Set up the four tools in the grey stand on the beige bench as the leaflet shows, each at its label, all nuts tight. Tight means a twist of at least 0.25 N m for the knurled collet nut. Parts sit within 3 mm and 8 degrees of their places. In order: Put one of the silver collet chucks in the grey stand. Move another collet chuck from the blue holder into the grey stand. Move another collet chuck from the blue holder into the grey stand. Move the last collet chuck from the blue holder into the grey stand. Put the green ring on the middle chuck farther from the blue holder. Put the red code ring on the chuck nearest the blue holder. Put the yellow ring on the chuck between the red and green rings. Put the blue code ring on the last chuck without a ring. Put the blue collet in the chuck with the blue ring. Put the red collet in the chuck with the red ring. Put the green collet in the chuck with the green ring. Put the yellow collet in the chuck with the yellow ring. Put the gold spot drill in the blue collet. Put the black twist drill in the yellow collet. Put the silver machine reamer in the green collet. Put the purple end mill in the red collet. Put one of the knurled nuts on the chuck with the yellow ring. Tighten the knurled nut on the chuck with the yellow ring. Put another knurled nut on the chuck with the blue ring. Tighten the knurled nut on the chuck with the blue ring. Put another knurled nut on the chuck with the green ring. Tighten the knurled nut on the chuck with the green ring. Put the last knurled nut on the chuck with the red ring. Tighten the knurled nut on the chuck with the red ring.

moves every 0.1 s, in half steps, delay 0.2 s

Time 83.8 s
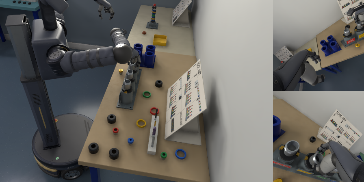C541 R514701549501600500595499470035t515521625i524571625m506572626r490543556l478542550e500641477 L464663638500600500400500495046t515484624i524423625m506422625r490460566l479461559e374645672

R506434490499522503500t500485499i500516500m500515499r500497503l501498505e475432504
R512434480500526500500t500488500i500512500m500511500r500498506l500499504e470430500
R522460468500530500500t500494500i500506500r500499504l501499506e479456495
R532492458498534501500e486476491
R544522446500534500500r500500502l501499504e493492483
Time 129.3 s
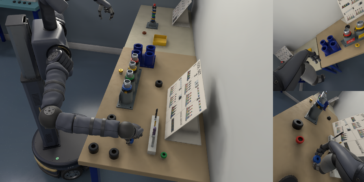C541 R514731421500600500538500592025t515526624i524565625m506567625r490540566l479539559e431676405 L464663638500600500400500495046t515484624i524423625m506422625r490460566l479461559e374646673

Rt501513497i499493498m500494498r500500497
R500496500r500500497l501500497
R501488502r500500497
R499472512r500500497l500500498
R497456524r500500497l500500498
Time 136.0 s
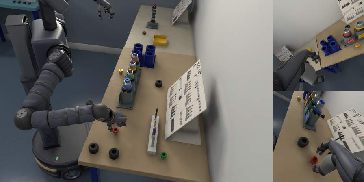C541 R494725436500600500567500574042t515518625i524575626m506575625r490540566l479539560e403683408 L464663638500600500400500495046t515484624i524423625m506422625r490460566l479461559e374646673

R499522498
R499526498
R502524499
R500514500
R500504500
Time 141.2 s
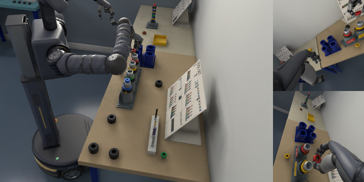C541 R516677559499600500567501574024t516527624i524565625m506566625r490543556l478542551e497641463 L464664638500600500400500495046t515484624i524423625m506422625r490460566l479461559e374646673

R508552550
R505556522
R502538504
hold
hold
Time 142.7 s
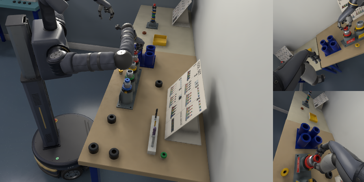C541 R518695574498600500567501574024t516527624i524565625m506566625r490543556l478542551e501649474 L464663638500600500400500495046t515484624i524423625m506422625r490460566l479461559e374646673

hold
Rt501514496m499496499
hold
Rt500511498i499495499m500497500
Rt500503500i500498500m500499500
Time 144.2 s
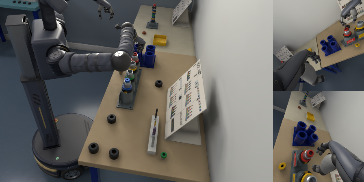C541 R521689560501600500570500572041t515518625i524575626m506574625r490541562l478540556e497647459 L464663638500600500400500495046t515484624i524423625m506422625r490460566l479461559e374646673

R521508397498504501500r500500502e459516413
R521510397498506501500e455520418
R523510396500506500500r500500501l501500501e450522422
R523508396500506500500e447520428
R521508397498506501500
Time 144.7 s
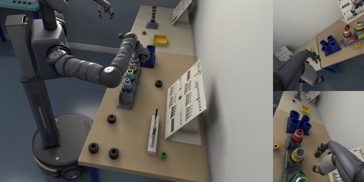C541 R527691532500600500573500568042t515518625i524575626m506575625r490540565l478540559e485652435 L464663638500600500400500495046t515484624i524423625m506422625r490460566l479461559e374646673

R521508397498504501500l500499501
R523508396500504500500
R523508396500506500500
R523508396500506500500
R523508398498506501500
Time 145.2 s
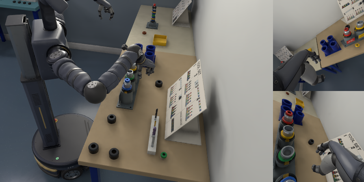C541 R533693503500600500576500565042t515518625i524575626m506575625r490540566l478539560e470658419 L464663638500600500400500495046t515484624i524423625m506422625r490460566l479461559e374646673

R522508399498506501500
R522508399
R523508396500504500500
R523508396500506500500
R521508397499506498500
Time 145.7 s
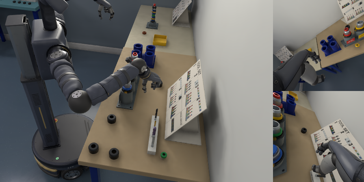C541 R539696475500600500579500561042t515518625i524575626m506575625r490540566l478539560e457662411 L464663638500600500400500495046t515484624i524423625m506422625r490460566l479461559e374646673

R521510397499506498500
R523508396500506500500
R523508396498506501500
R521510397498506501500
R522508399500506500500
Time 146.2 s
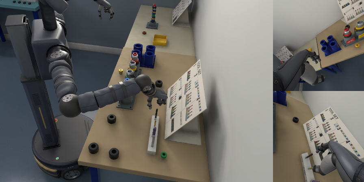C541 R545698443500600500583500556042t515518625i524575626m506575625r490540566l478539560e451663409 L464663638500600500400500495046t515484624i524423625m506422625r490460566l479461559e374646673

R523508398500506500500
R522512399497506499500
R521518401497508499500
R519534411500508500500
R518550425e527496513 Le502500499
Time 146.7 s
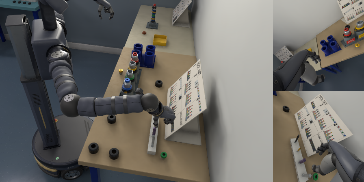C541 R551701417500600500586500551042t515518625i524575626m506575625r490540566l478539560e455663410 L464663638500600500400500495046t515484624i524423625m506422625r490460566l479461559e374646673

R512568444497504499500
R509576461
R502580478500504500500
R501566493
R499538498
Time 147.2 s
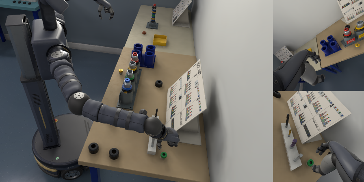C541 R554720401500600500588500547042t515518625i524575626m506575625r490540566l478539560e461665413 L464663638500600500400500495046t515484624i524423625m506422625r490460566l479461559e374646673

hold
hold
hold
R501512502
R503524501
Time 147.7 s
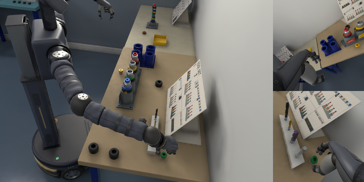C541 R554725401500600500588500547042t515518625i524575626m506575625r490540566l478539560e461666414 L464663638500600500400500495046t515484624i524423625m506422625r490460566l479461559e374646673

R502528499
R500524500
hold
R500504500
R500500500
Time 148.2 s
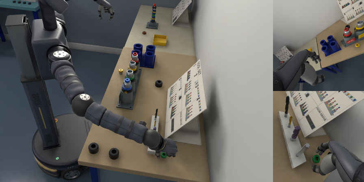C541 R554730401500600500588500547042t515518625i524575626m506575625r490540566l478539560e463667414 L464663638500600500400500495046t515484624i524423625m506422625r490460566l479461559e374646673

hold
Rt500505500i500495500m500496500
Rt500506500i500494500m500495500
Rt500506500i500494500m500495500
Rt500506500i500494500m500495500
Rt500506500i500494500m500495500
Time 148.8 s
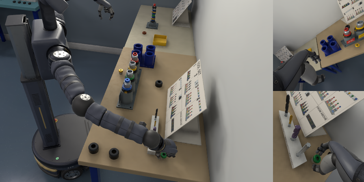C541 R554731401500600500588500547033t515522625i524571626m506571625r490540566l478539560e463667414 L464663638500600500400500495046t515484624i524423625m506422625r490460566l479461559e374646673

Rt499505500i500494500m500495500
Rt500501499i500499499m500495500
Rt500505498i499497499m500499499
Rt501511497i499495498m500498498r500500498l501501498
Rt501513497i499494499m500498498r500500497
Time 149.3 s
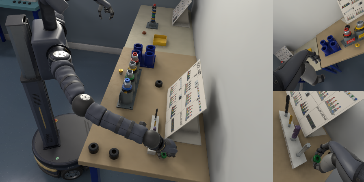C541 R554730401500600500588500547025t515525625i524566626m506565626r490540566l478539560e463667414 L464663638500600500400500495046t515484624i524423625m506422625r490460566l479461559e374646673

Rt501511498m500496499l501501497
R500496500r500500497l501500497
R501488502r500500497
R501470502i499493498l500500498
R499450503500496500500t501511497m500495498r500500497l500500498
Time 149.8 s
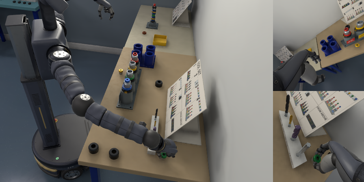C541 R554730401500600500588500547024t515528624i524566626m506566625r490540562l479540556e462667414 L464663638500600500400500495046t515484624i524423625m506422625r490460566l479461559e374646673

R496430505500494500500l500500498
R496418509500494500500t501512497r500501497l500501498
R492416520500494500500t501514497i498492498m500494498l500501498
R491420530500494500500r500501498l500501498
R485426540500494500500r500501498
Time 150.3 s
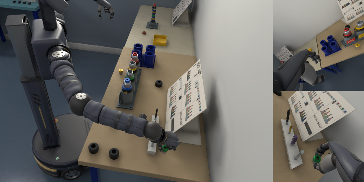C541 R554713403500600500586500550023t515527624i524566626m506566625r490541558l478540553e460664413 L464663637500600500400500495046t515484624i524423625m506422625r490460566l479461559e374646673

R481434550500494500500i499492498l500501499
R476444567500492500500
R473452577501488502500r500502499
R468464586501486502500
R467474594500486500500
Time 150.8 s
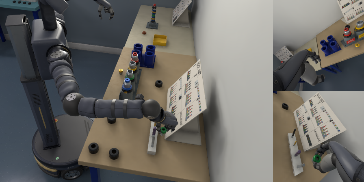C541 R549696417500600500583500556023t515528625i524566626m506566625r490542556l478542551e453662410 L464663637500600500400500495046t515484624i524423625m506422625r490460566l479461559e374646673

R466480594500490500500
R467482596501490502500
R464486595501490502500
R465486597503490501500
R467484596503492501500
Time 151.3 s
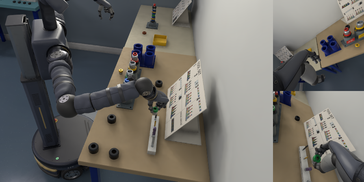C541 R540689442500600499576501565023t515528625i524566626m506566625r490543555l478542551e449663408 L464663637500600500400500495046t515484624i524423625m506422625r490460566l479461559e374646673

R467482596500492500500
R466484594500490500500
R464484595503490501500
R467484596503490501500
R466484594500490500500e532484515 Le500502500
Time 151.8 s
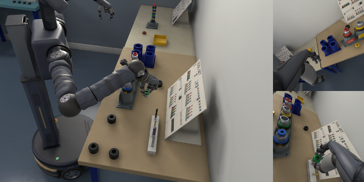C541 R530685469500600499570500571023t515528625i524566626m506566625r490543555l478542551e453662409 L464663638500600500400500495046t515484624i524423625m506422625r490460566l479461559e374646673

R464484595500492500500e534478518
R465482597500492500500
R465486597501490502500
R466486594501490502500
R466484594502490499500
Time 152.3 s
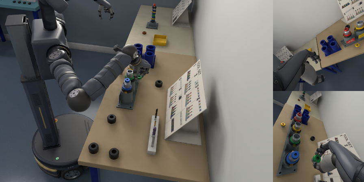C541 R521681495500600499564501577023t515528625i524566626m506566625r490543555l478542551e464657415 L464663638500600500400500495046t515484624i524423625m506422625r490460566l479461559e375646673

R466488594502490499500e549468542
R468506586500490500500
R472526573500490500500t502514496
R484548547500492500500
R492554520502494499500
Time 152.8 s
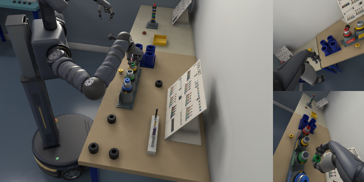C541 R511681522500600499555501583023t515528625i524566626m506566625r490543555l478542551e477651426 L464663638500600500400500495046t515484624i524423625m506422625r490460566l479461559e375646673

R496536505
hold
hold
hold
R504504498502500504500
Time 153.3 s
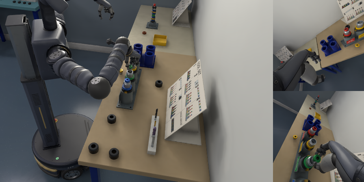C541 R510689525500600500553500585023t516528625i524566626m506566625r490543555l478542551e478653427 L464663637500600500400500495046t515484624i524423625m506422625r490460566l479461559e375646673

R505510497503500505500
R502514499
R500514500
R498516501
R499518498
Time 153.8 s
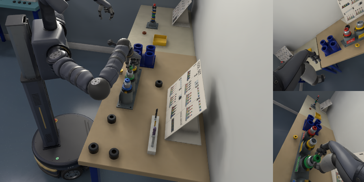C541 R511691524498600501553500585023t516528625i524566626m506566625r490543555l478542551e478655427 L464663637500600500400500495046t515484624i524423625m506422625r490460566l479461559e375646673

R499518498
R500514500
R500508500
hold
hold
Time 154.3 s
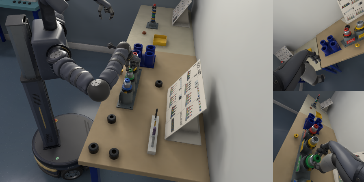C541 R511696524498600501553500585023t516528625i524566626m506565625r490543555l478542551e478656426 L464663638500600500400500495046t515484624i524423625m506422625r490460566l479461559e375646673

hold
Rt500507498i499496499m500498499
R500502500t499500500i500500501m500500501
R500500500t500499500i500502500m500502500
R500496500t500498500i500503500m500503500
R500484500t500497500i500504499m500505500
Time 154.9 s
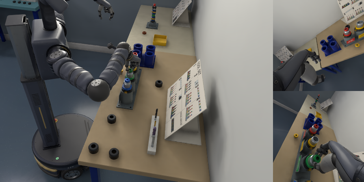C541 R511696524498600501553500585025t516526625i524567626m506566625r490543555l478542551e478656426 L464663638500600500400500495046t515484624i524423625m506422625r490460566l479461559e375646673

R500468500t500493499i500508499m500508500r500499502l500499501
R500464500t500494500i500506500m500505501r500496504l500500503
R500468500r500499505l500499503
R500480500t499499500m500501500r500499503l501498506
Rr500500506
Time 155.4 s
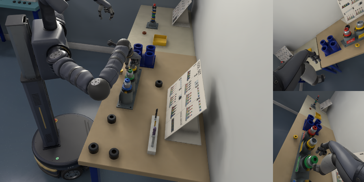C541 R511689524498600501553500585040t516519624i524575626m506574625r490541558l478541553e478654427 L464663638500600500400500495046t515484624i524423625m506422625r490460566l479461559e375646673

Ri499499500l500500503
Rr500500504l500500502
hold
Rt500497501i499505501m500496498
Rt500488502i497515502m499481487
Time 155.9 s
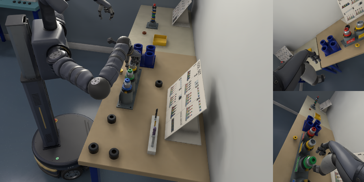C541 R511688524498600501553500585040t515519624i523574626m506574625r490541565l478539559e478654427 L464663638500600500400500495046t515484624i524423625m506422625r490460566l479461559e375646673

Rt500477500i495523500m499473471
Rt500474498i494524497m500476457
Rt500481497i494517496m501488468
Rm501499483
Rm501500492
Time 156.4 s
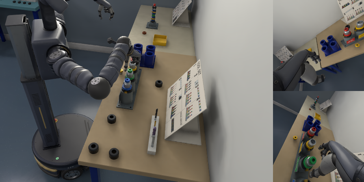C541 R511688524498600501553500585067t515491624i517603625m506544582r490541565l478539559e478654427 L464663638500600500400500495046t515484624i524423625m506422625r490460566l479461559e375646673

hold
R499498503t500503501i500496501
R496492513498502496500t500511501i500488502e507484510
R490490528495506494500
R478508554489510488500t500512500i500487500
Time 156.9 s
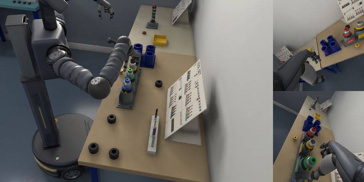C541 R510687526499600501554500584065t515492624i515600625m507544574r490541565l478539559e479652428 L464663637500600500400500495046t515484624i524423625m506422625r490460566l479461559e375646673

R469528579485514483500t500511500i500489500
R467536592484516481500t500512500i500489500
R467536594483518480500t500513500i500488500e564460636
R464536591483518480500t500511500i500490500e552460653
R464534591483516480500t500503500i500497500e538468665
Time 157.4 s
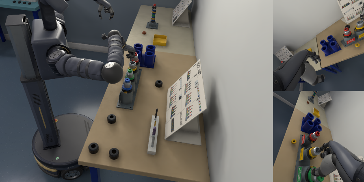C541 R504694545513598486565503576036t515511625i515581626m507544574r490541565l478539559e494644453 L464663638500600500400500495046t515484624i524423625m506422625r490460566l479461559e375646673

R466536590483516480500i500498500e523478670
R467538589483516480500e505488671
R470540576484516481500t501504499i501494499e492500653
R477544559487514484500t500503500i500499500e485512623
R486554539493506490500t500504500i500496500e490524580
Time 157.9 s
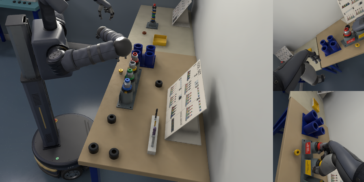C541 R495704568527591467576501565028t515516624i515574625m507544574r490541565l478539559e499639497 L464664638500600500400500495046t515484624i524423625m506422625r490460566l479461559e375646673

R490564521t500501500i500502500
R497564506
R500556500
R500532500
R498510501
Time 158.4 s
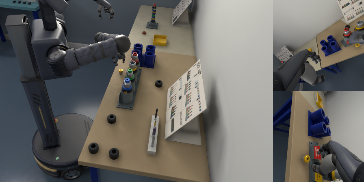C541 R493719574529588463578500562025t515519624i515575625m507544574r490541565l478539559e498648510 L464663638500600500400500495046t515484624i524423625m506422625r490460566l479461559e375646673

hold
hold
hold
hold
R503520494
R508540489
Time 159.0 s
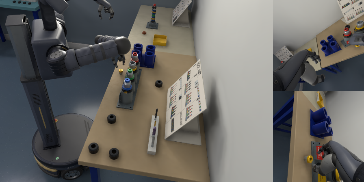C541 R493721574529588463578500563025t515519624i515575625m507544574r490541565l478539559e498649511 L464663638500600500400500495046t515484624i524423625m506422625r490460566l479461559e375646673

R506546490e502520504
R503542496
R500526500
hold
hold
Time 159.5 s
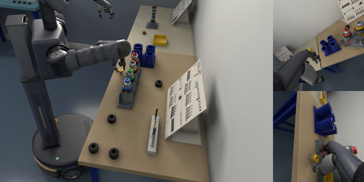C541 R494731573529588463578500563025t515519624i515575625m507544574r490541565l478539559e499654511 L464663638500600500400500495046t515484624i524423625m506422625r490460566l479461559e375646673

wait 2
Rt500504500i500497500
Ri500496500
Rt500504500
Rt500504500i500497500
Ri500496500
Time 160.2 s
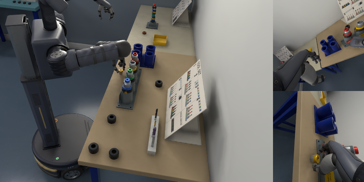C541 R494731572529588463578500563019t515523624i515571625m507544574r490541565l478539559e499654511 L464663638500600500400500495046t515484624i524423625m506422625r490460566l479461559e375646673

Rt500503500
Rt500503500i500496500
Rt500501500i500501500
Rt500503499i500496499
Rt500508498i501492498m500500497r500500498l501500498
Rt500512497i501488497r500500497
R500492500m500500497l501501497
R500482500t501512497i501489497m500500497r500500497
R500464500m500500497r500500497l500500498
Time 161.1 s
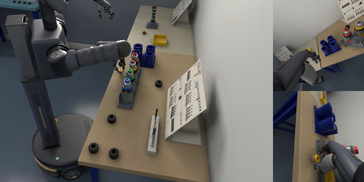C541 R494731572529588463578500563014t515526624i515567625m507544571r490541563l479539557e499654511 L464663638500600500400500495046t515484624i524423625m506422625r490460566l479461559e375646673

R498448501m500500497l500500498
R498440501m500500497r499500497l500500498
R500436500
R501436497m500500497r500501497l500501498e494460488
R503438496e493458486
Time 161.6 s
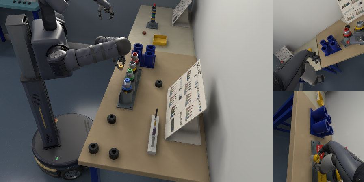C541 R494719573529588463578500563014t515527624i515567625m507544567r490541559l479540554e499646508 L464663638500600500400500495046t515484624i524423625m506422625r490460566l479461559e375646673

R507440492
R512440485m500501498r500501499l500501498
R524438472
R535438459
R545440447r499501499
